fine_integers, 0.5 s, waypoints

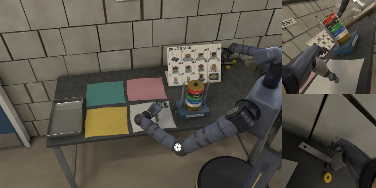R 577 -637 38, 5 5 -100, 63 -78 0, 40, tips 15 20 124, 24 74 125, 6 75 126, -10 40 66, -22 40 60. L 552 205 78, 2 -57 -82, -3 82 -57, 96, tips 15 12 123, 21 -106 124, 4 -106 125, -13 -107 122, -28 -104 102. Base. Camera -143 1088 1324, 51 -51 -69, -73 -69 -3
57683,-63664,3797,-29363,-10356,-1013,3969,1466,1980,12402,2413,7448,12532,599,7450,12576,-982,4016,6635,-2168,3953,5968,55224,20520,7788,-510,29847,-9436,9600,1505,1198,12309,2109,-10568,12423,398,-10622,12529,-1253,-10688,12155,-2812,-10439,10221,0,0,0

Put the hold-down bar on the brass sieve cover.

58420,-62939,2023,-29377,-10341,-1019,4035,1445,1965,12403,2434,7451,12544,597,7455,12580,-986,3946,6595,-2148,3954,5972,55221,20518,7789,-508,29844,-9443,9600,1503,1196,12309,2111,-10564,12424,397,-10617,12531,-1256,-10692,12153,-2813,-10436,10223,-1,0,-1
